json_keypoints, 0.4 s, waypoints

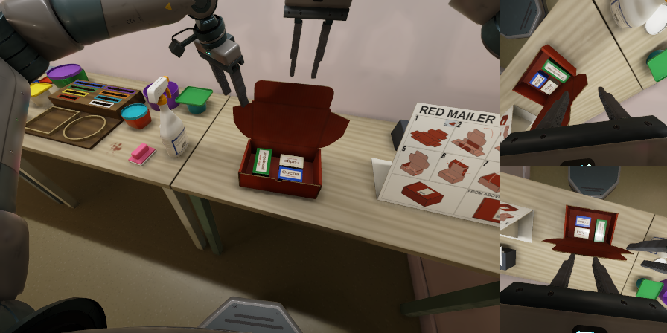R 678 -70 1108, 0 0 -100, 9 100 0, 44. L 680 115 1024, 23 -20 -95, 67 74 0, 72. Base. Camera 134 9 1351, 64 7 -76, 11 -99 0
{"right": {"points": [678.0, -69.4, 1227.5, 675.3, -101.6, 1107.6, 681.1, -37.8, 1107.5]}, "left": {"points": [652.6, 139.1, 1138.2, 711.1, 148.8, 1024.1, 649.1, 80.7, 1023.7]}, "base": [0.0, 0.0, 0.000]}

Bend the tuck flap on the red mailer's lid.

{"right": {"points": [677.5, -69.3, 1226.7, 675.2, -98.4, 1106.8, 680.4, -40.6, 1106.7]}, "left": {"points": [652.6, 139.3, 1138.2, 711.0, 149.0, 1024.1, 649.0, 80.9, 1023.7]}}
